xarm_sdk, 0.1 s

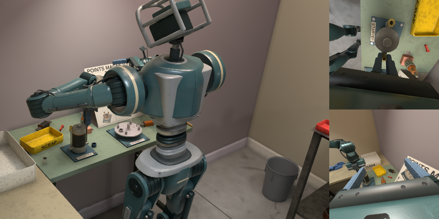R 527 -99 1145, 27 96 -7, 96 -27 6, 110. L 390 156 972, 0 0 -100, 100 -3 0, 12. Base. Camera -1000 973 1891, 65 -61 -46, -64 -76 11
right.set_servo_cartesian([527.4, -99.1, 1145.3, 140.2, -84.8, 114.0])
right.set_gripper_position(850)
left.set_servo_cartesian([389.8, 155.8, 972.3, 179.8, 0.1, 88.0])
left.set_gripper_position(96)
base.move(0.0, 0.0, 0.0)

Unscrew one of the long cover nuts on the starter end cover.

right.set_servo_cartesian([527.4, -99.0, 1145.1, 140.4, -84.8, 113.8])
left.set_servo_cartesian([389.6, 155.9, 971.1, 179.8, 0.1, 90.2])
left.set_gripper_position(4)
base.move(-0.1, 0.0, 0.0)
